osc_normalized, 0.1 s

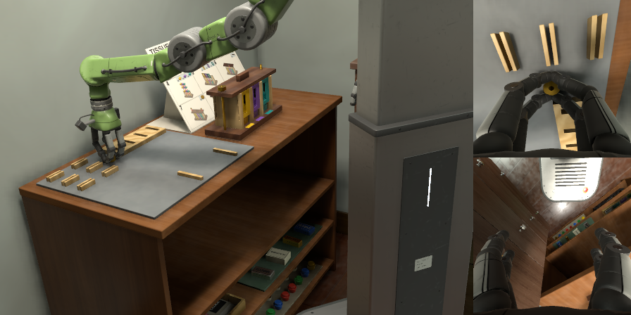R 261 -143 126, 0 0 -100, 0 100 0, 126, tips 18 -74 147, 18 74 147, -18 74 147, -18 -74 147. L 454 619 24, 0 0 -100, 88 48 0, 0, tips 19 3 146, 18 -6 146, -18 -6 146, -18 5 146. Base. Camera -1103 723 672, 87 -27 -41, -32 -94 -7

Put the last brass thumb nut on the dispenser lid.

[0.000, 0.000, 0.000, 0.000, 0.000, 0.000, -1.00, 0.000, 0.000, 0.000, 0.000, 0.000, 0.000, 0.000, 0.000, 0.000, 0.000, 0.000, 0.000, 0.012, -0.027, 0.064, -0.001, 0.001, 0.041, 1.00, 0.000, 0.000, 0.000, 0.000, 0.000, 0.000, 0.000, 0.000, 0.000, 0.000, -0.006, -0.003, 0.000, 0.000, 0.000]
